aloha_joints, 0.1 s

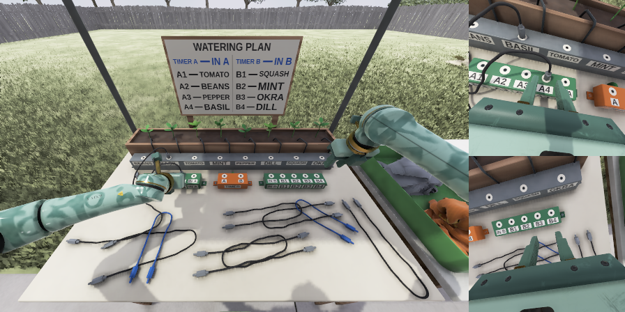R joints 63 59 -49 105 98 -108 71, 535 -343 186, 32 0 -95, 1 -100 1, 34. L joints 61 50 -80 111 32 -73 98, 569 228 83, 76 0 -64, -1 -100 -1, 34. Torso joints 312. Base. Head 0 43. Camera 159 0 573, 73 0 -68, 0 -100 0
[1.061, 0.872, -1.402, 1.929, 0.554, -1.270, 1.708, 0.31, 1.098, 1.021, -0.857, 1.840, 1.711, -1.887, 1.248, 0.31, 0.312, 0.000, 0.000, 0.000, -0.002, 0.750]

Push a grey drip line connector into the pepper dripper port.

[1.101, 1.006, -1.379, 2.089, 0.687, -1.295, 1.648, 0.31, 1.228, 0.892, -1.022, 1.823, 1.868, -2.099, 1.727, 0.31, 0.312, 0.000, 0.000, 0.000, -0.002, 0.750]
